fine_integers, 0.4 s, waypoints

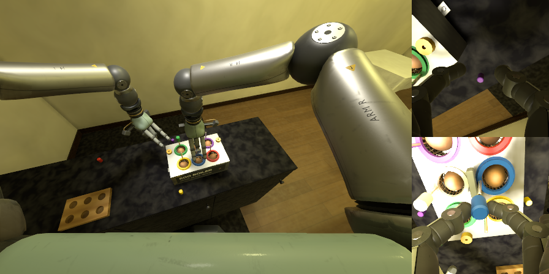R 499 47 1104, 1 -2 -100, -98 -22 -1, 13, tips 0 -17 144, 23 78 145, 0 14 147, -23 78 145. L 552 280 1077, -6 -7 -100, 44 89 -9, 32, tips 0 25 145, 23 -100 132, 0 -24 147, -23 -102 130. Base. Head 0 52. Camera 133 3 1613, 62 0 -79, 0 -100 0
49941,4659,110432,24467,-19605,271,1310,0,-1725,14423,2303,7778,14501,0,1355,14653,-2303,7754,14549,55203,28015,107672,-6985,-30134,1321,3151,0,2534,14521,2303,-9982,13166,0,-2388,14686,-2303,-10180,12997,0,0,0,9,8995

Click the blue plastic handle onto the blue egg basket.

49988,5604,110274,24506,-19650,236,0,0,-617,14015,2303,7847,14512,0,-436,13855,-2303,7745,14556,54488,36836,104520,-7383,-30179,1037,3124,0,2514,14495,2303,-10359,12790,0,-2356,14655,-2303,-10327,12938,-2,-4,4,-7,8995
